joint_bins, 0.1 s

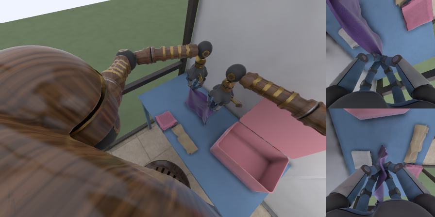R joints 24 78 -94 101 -103 88 142, 633 10 1030, 0 0 -100, -42 91 0, 2, tips 0 -9 181, 15 4 180, 2 12 182, -14 -1 180. L joints 44 72 -87 99 73 -96 45, 702 203 1043, 0 0 -100, -99 14 0, 3, tips 0 9 179, 13 1 178, 0 -13 179, -12 0 178. Torso joints 459. Base. Head 35 58. Camera 95 41 1685, 43 30 -85, 57 -82 0

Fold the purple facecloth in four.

127 127 126 128 126 127 129 0 128 128 128 128 128 128 128 128 128 128 128 128 129 126 126 129 126 129 128 0 128 128 128 128 128 128 128 128 128 128 128 128 128 128 128 128 128 128
